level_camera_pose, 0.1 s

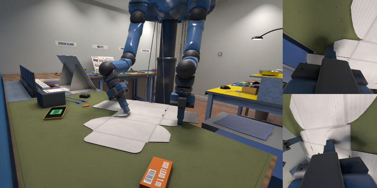R -62 244 685, 48 82 -31, -79 56 26, 0. L 178 260 605, 0 100 -1, -95 0 30, 0. Base. Camera 272, 1 23 97, 100 -4 0
R485561421548582469421556526000 L544565401500600499405500530000 B500500500

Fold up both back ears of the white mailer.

R492563419548582469421556526000
